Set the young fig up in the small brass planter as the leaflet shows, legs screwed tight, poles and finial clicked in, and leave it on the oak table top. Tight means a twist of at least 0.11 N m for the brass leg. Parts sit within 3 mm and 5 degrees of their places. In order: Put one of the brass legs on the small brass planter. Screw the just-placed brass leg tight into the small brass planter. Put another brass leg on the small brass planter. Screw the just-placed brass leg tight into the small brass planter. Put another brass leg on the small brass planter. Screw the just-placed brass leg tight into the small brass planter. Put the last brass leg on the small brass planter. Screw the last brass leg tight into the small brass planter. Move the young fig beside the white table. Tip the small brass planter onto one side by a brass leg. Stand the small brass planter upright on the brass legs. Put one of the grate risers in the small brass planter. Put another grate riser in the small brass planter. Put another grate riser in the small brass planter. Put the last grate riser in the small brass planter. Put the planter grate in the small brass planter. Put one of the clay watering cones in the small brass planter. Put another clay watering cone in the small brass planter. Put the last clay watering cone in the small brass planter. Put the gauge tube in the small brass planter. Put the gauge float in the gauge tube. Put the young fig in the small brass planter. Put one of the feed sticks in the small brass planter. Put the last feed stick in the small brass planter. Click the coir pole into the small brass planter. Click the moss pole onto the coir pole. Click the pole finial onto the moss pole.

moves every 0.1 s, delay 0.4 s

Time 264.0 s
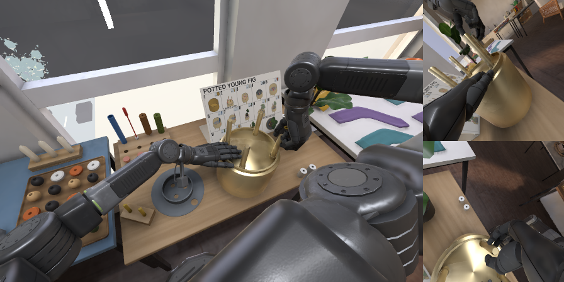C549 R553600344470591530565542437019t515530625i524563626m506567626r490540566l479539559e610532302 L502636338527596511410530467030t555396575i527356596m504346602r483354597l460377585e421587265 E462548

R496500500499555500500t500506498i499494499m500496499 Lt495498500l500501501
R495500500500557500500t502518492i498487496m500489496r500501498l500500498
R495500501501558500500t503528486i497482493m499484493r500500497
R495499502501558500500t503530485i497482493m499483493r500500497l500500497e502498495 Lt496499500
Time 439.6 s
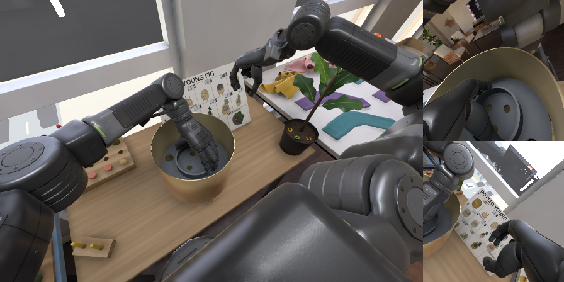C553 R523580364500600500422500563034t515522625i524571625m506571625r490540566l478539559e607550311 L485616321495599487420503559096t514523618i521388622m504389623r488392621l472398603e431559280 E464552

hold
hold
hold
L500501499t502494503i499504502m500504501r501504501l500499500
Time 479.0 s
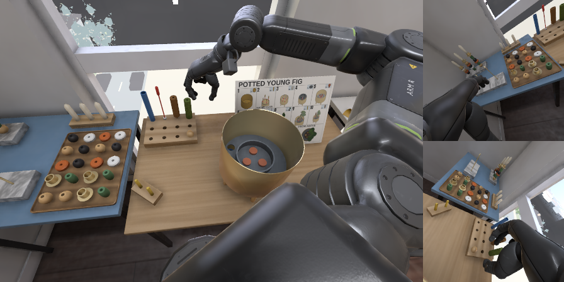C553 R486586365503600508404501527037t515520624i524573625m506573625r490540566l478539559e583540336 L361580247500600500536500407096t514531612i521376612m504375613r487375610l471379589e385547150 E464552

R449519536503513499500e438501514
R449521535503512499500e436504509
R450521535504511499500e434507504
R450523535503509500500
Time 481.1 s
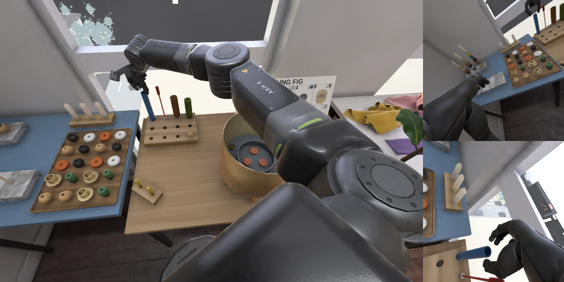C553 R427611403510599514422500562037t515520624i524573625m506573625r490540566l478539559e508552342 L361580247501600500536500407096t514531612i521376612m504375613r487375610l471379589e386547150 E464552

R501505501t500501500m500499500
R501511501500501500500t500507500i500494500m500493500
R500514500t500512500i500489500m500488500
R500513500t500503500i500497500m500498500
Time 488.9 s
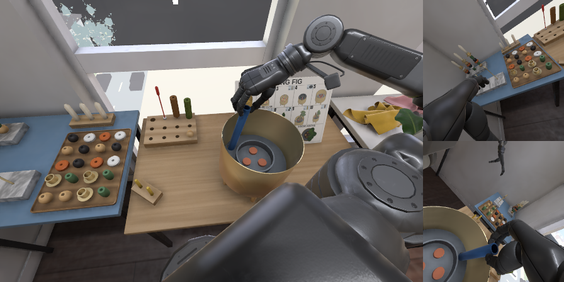C553 R522581342482598508405485472016t515532624i523564625m507563625r490543556l478542551e613545303 L361580247500600500536500407096t514531612i521376612m504375613r487375610l471379589e385547150 E464552

R494503499501500497500
R494503499501500497500
R495502500501500497500
R495502500500500497500
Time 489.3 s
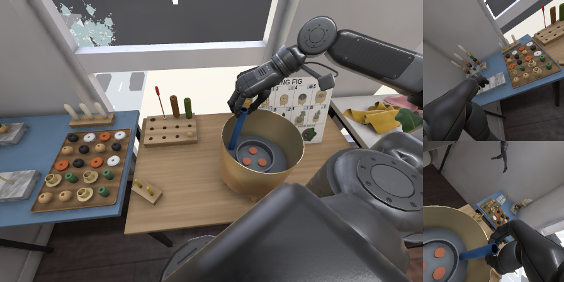C553 R520583342487599510405490472016t515532624i523564625m507563625r490543556l478542551e612545305 L361580247500600500536500407096t514531612i521376612m504375613r487375610l471379589e385547150 E464552

R496503500500500498500
R498505500
R500505500500500499500
R500504501
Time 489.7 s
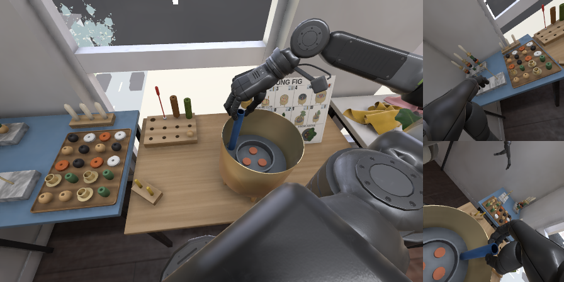C553 R518584341491599511404495472016t515532624i523564625m507563625r490543556l478542551e610545308 L361580247500600500536500407096t514531612i521376612m504375613r487375610l471379589e385547150 E464552

R499504501
R499505501
R499505500
R499504500501500499500
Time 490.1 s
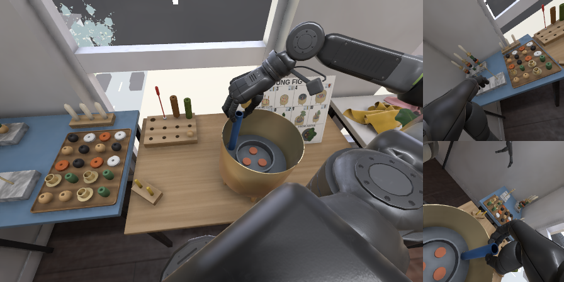C553 R518586341493599511404496472016t515532624i523564625m507563625r490543556l478542551e610545309 L361580247500600500536500407096t514531612i521376612m504375613r487375610l471379589e385547150 E464552

R498504500
R497504500
R498503500
R499502501
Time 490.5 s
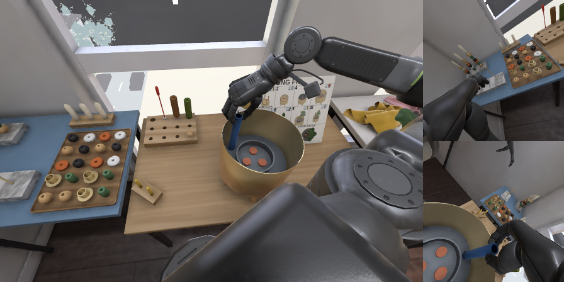C553 R517588341493599511404497472016t515532624i523564625m507563625r490543556l478542551e610545309 L361580247500600500536500407096t514531612i521376612m504375613r487375610l471379589e385547150 E464552

Rt502521492m499490496
R500500501
hold
Rt501513496i499493498m500494498
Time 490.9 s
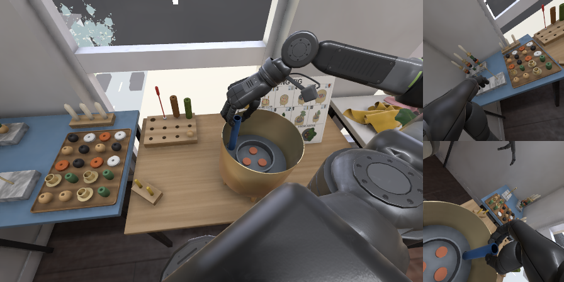C553 R517590341494599512404498472016t515532624i523564625m507563625r490543556l478542551e610545309 L361580247500600500536500407096t514531612i521376612m504375613r487375610l471379589e385547150 E464552

Rt500502500i500499500m500499500
R500499501t500499500i500501500m500501500
Rt500499500i500502500m500502500
Rt500499500i500502500m500502500
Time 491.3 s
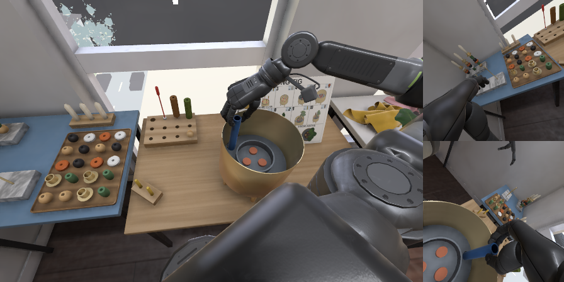C553 R517590341494599512404498472017t515531624i523564625m506563625r490543556l478542551e610545309 L361580247500600500536500407096t514531612i521376612m504375613r487375610l471379589e385547150 E464552

Rt500498500i500502500m500502500
R499497501t500492500i500507500m500507500r500498502l500499502
R499489501t500492500m500507500r500499503l500499503
R498482502t500494500r500498507l501497504
R497477503500501500500m500502500l501499505
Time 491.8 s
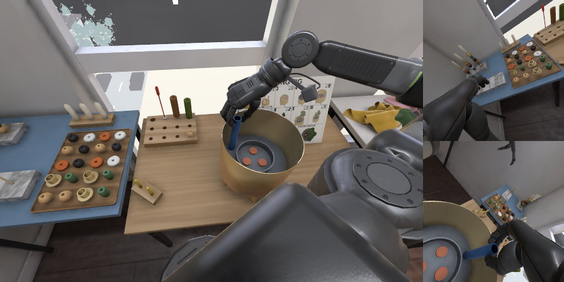C553 R517590341494599512404498472022t515529624i523567625m506566625r490543556l478542551e610545309 L361580247500600500536500407096t514531612i521376612m504375613r487375610l471379589e385547150 E464552

R491480508499504499500m500501500r500500503
R479487519498509499500r500500502l500500503
R466495531497514499500r500500502
R456499539496520499500r500500502l500500502
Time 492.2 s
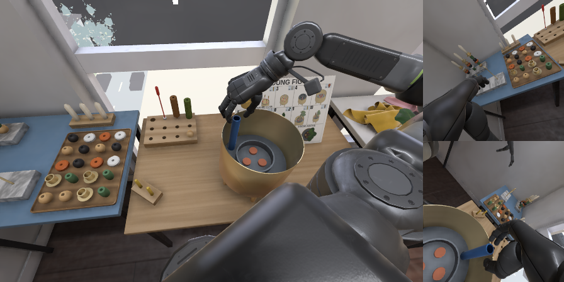C553 R516583341494599512404498472036t515521624i524573625m506572625r490540562l479539556e609545310 L361580247500600500536500407096t514531612i521376612m504375613r487375610l471379589e385547150 E464552

R452499541495525499500r500500502
R454498539494529499500
R460497534495529500500e463498529
R472499524497521500500
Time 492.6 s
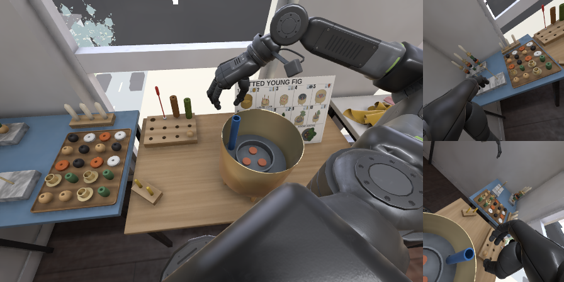C553 R504580352498600508400498491037t515521624i524573625m506573625r490540565l478539559e599546324 L361580247500600500536500407096t514531612i521376612m504375613r487375610l471379589e385547150 E464552

R485500514499512501500
R494500506
R499500502500502500500
hold
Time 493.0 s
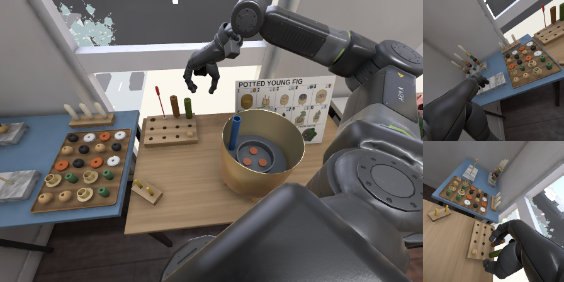C553 R489579365501600500404501528037t515521624i524573625m506573625r490540566l478539560e584546336 L361580247500600500536500407096t514531612i521376612m504375613r487375610l471379589e386547150 E464552

hold
hold
hold
R501499500
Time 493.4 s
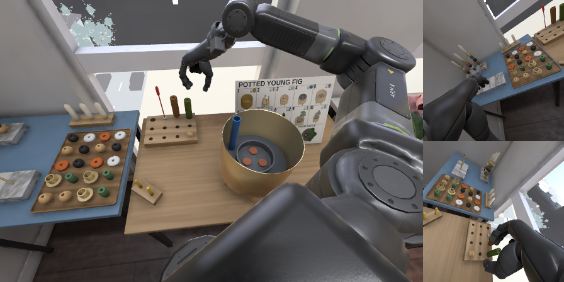C553 R487580367500600500405501532037t515521624i524573625m506573625r490540566l478539560e582546337 L361580247500600500536500407096t514531612i521376612m504375613r487375610l471379589e385547150 E464552

R502499500
hold
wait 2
Rt500499500i500501500
Rt500494501i499508501m500493497
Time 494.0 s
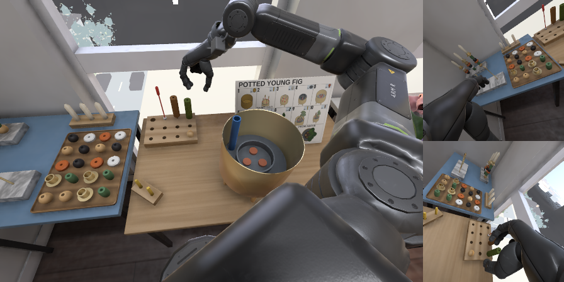C553 R487580366500600500405500532037t515521624i524573625m506573625r490540566l478539560e583546337 L361580247500600500536500407096t514531612i521376612m504375613r487375610l471379589e385547150 E464552

Rt500483502i496519502m499479482
Rt500476501i495525500m499472462
Rt500476498i494520497m500482462
Rt500484497i495512497m501494472
hold
Rm501499494
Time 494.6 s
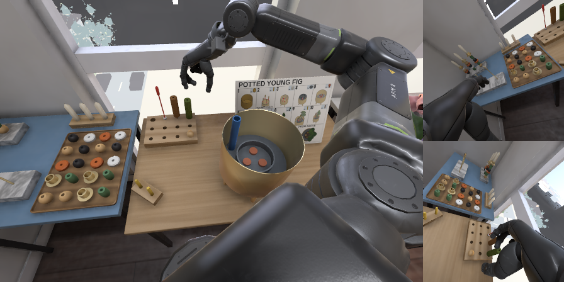C553 R487580366500600500405500532049t515509626i521589628m505556612r490540566l478539560e583546337 L361580247500600500536500407096t514531612i521376612m504375613r487375610l471379589e385547150 E464552

hold
Ri500501500
hold
hold
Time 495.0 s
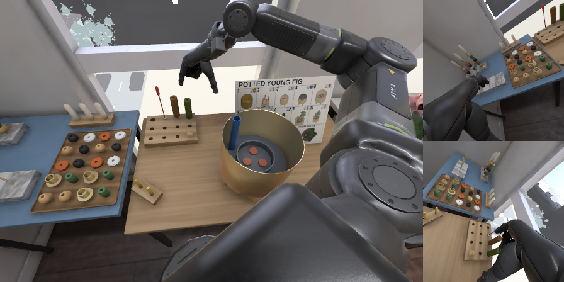C553 R487580366500600500405500532071t515488623i515605624m506544576r490540566l478539560e583546337 L361580247500600500536500407096t514531612i521376612m504375613r487375610l471379589e385547150 E464552

R498499502t500506502i500498501
R494500505t500512502i500493502
R487503511500501500500t500515501i500489502
R481507517500503500500i500488501
R475510523500506500500t500508499i500489500
R470512526500508500500t500510500i500490500
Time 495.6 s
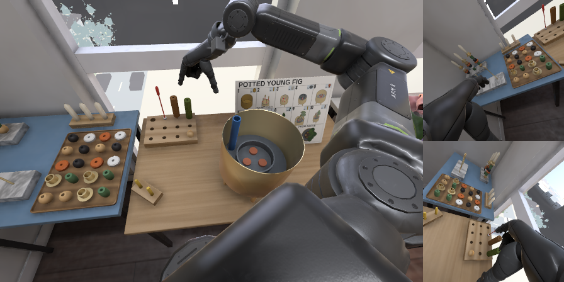C553 R487580367500600500405500532067t515491624i515604624m507543575r490540566l478539560e581546337 L361580247500600500536500407096t514531612i521376612m504375613r487375610l471379589e385547150 E464552

R467513529500511501500t500513500i500490500e466501514
R465513530501514501500t500512500i500490500
R464512532501516500500t500509500i500490500
R463512532501517500500t500508500i500488500
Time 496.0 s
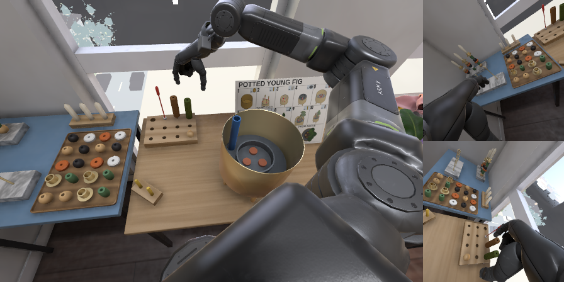C553 R479582373500600499407501536046t515505625i515590626m507543575r490540566l478539560e575547341 L361580247500600500536500407096t514531612i521376612m504375613r487375610l471379589e385547150 E464552

R464512531501518501500t500502499i500495499m500500499
R465513530501519501500t501514496i501484496m500500497r500500498l501500498
R467515528501517500500t500502500i499497500m499500500r500500501l501500500
R470518526502515500500t501505499i501493499m499500500r500500499e456502499
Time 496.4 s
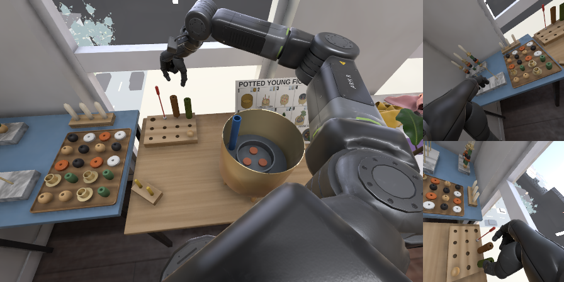C553 R463588387500600499417501555024t515520625i515575626m507543575r490540566l478539560e554548348 L361580247500600500536500407096t514531612i521376612m504375613r487375610l471379589e386547150 E464552

R476519521502511500500t501515496i502484495m500500498r500501498l500500498
R482518517501508500500t500497501i500503501m500500501r500500501l500500501
R490518509501505500500l500500501
R497514504r500500502
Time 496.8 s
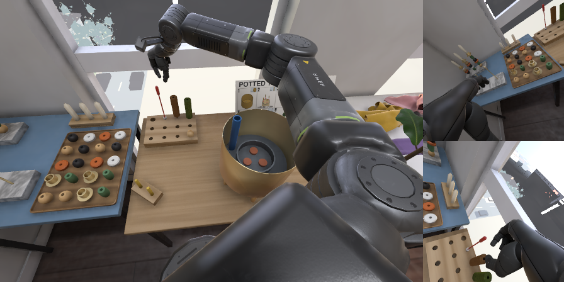C553 R449594399500600499433501574011t515528623i515565625m506543573r490540566l479539559e535550349 L361580247500600500536500407096t514531612i521376612m504375613r487375610l471379589e386547150 E464552

R501508501
Rt500499500
hold
hold
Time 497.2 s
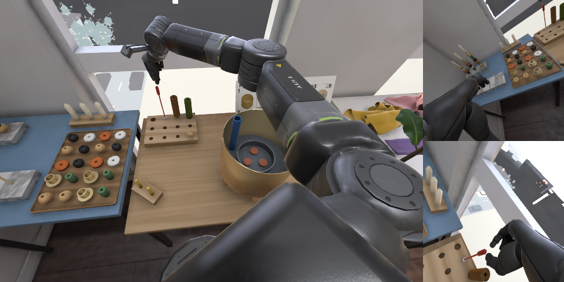C553 R442603405500600500441500581012t515527624i516566625m506543574r490540566l479539560e526553347 L361580247501600500536500407096t514531612i521376612m504375613r487375610l471379589e386547150 E464552

hold
hold
hold
R502498500
hold
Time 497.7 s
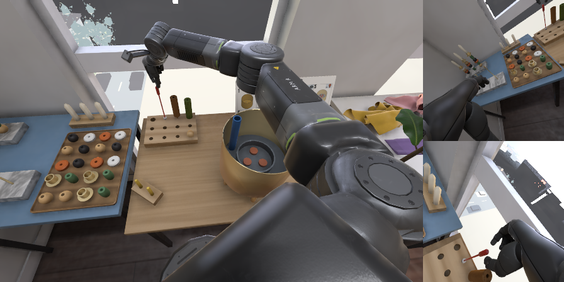C553 R442604405500600501441500581015t515525624i516567626m506543574r490540566l479539560e526553347 L361580247501600500536500407096t514531612i521376612m504375613r487375610l471379589e386547150 E464552

R502498500
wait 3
R501506500t500504500i500494500
R501513500
R501517499499500501500t500504500i500494499
R501515499t500504500i500494499
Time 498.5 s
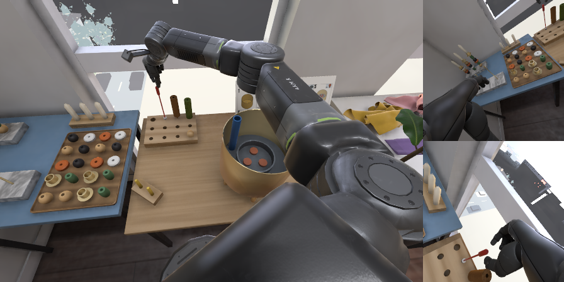C553 R442604405500600501441500581015t515525624i516567626m506543574r490540566l479539560e526553347 L361580247501600500536500407096t514531612i521376612m504375613r487375610l471379589e386547150 E464552

R501509500i500495500
Rt499503500
Rt500504500i501496500
Rt500501500i500498500
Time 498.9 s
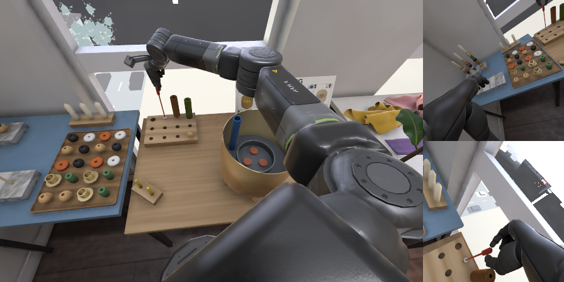C553 R442610405500600500441500581006t515530624i516560625m506543574r490540566l479539560e526556347 L361580247501600500536500407096t514531612i521376612m504375613r487375610l471379589e386547150 E464552

Rt501505499i501494498m500500499r500500498l500500499
Rt501507498i501491497m500500497r500500497l500500497
Ri501492497r500500497l501500497
Rt501510497i501492497m500500497r500500497
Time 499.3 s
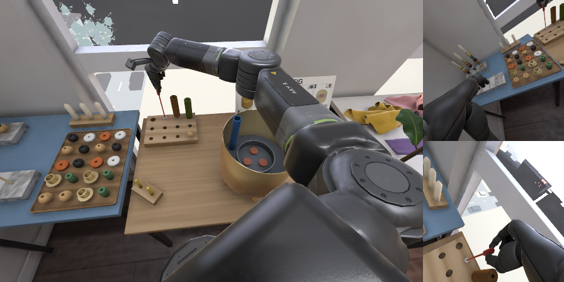C553 R442611405499600500441500581003t515532625i516557626m506543574r490540566l479539560e525557347 L361580247501600500536500407096t514531612i521376612m504375613r487375610l471379589e386547150 E464552

Rm500500497r500500497l501501498
Rm500500497r500500497l500500498
R501493500t501509498m500500497r500500497l500500498
R502485499m500500497r500500497l500500498
R502474499
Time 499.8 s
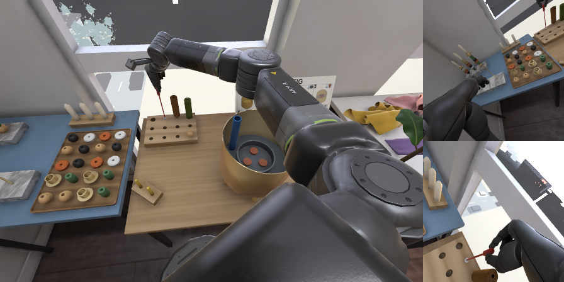C553 R442611405499600500441500581002t515533624i516556625m506543571r490540562l479539556e525557347 L361580247501600500536500407096t514531612i521376612m504375613r487375610l471379589e386547150 E464552

R504466498m500500497r500501498l500501498
R511461493e517480503
R520459486
R528459480m500501498r499501499l500501499
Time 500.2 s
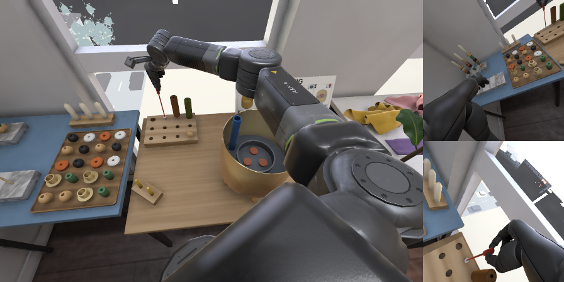C553 R442607405499600500441500581002t515533624i516556625m506544567r490540559l479540554e526555347 L361580247501600500536500407096t514531612i521376612m504375613r487375610l471379589e386547150 E464552

R531460476
R532461473
R531462472499498499500r500501499
R530463470499493499500e536484495
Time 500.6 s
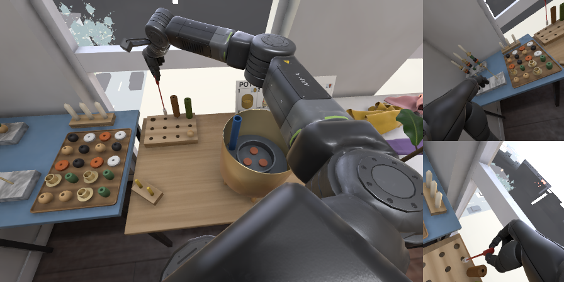C553 R446593402499600500441499581002t515533624i516556625m506544565r490541557l479541552e533548348 L361580247501600500536500407096t514531612i521376612m504375613r487375610l471379589e386547150 E464552

R530465469499489500500
R531465468499485500500
R531467468499483499500
R530466467500481499500
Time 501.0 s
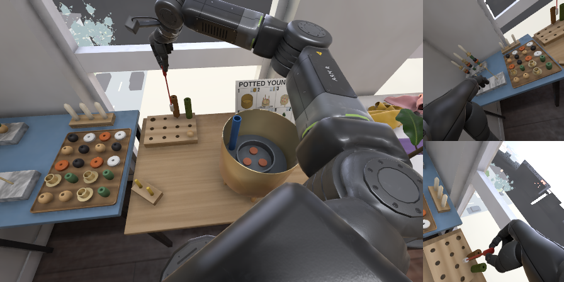C553 R459575390499600500439499580002t515533624i516556625m506545563r490542556l478542551e551541348 L361580247501600500536500407096t514531612i521376612m504375613r487375610l471379589e386547150 E464552

R530467466500479500500
R531468467500478500500
R532469467499477499500
R533469467499475499500
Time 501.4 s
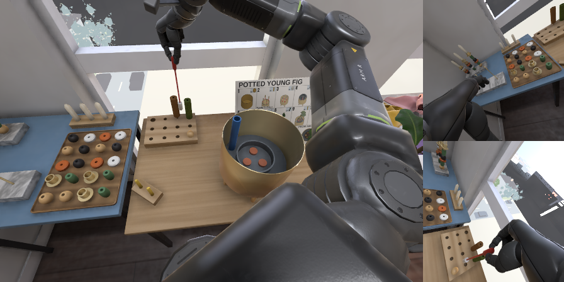C553 R470563379500600500426499567002t515533624i516556625m506545563r490542556l478542551e562538345 L361580247501600500536500407096t514531612i521376612m504375613r487375610l471379589e385547150 E464552

R534470468499474500500e522495488
R536472468499474500500
R537473469499473500500
R538475471499472500500
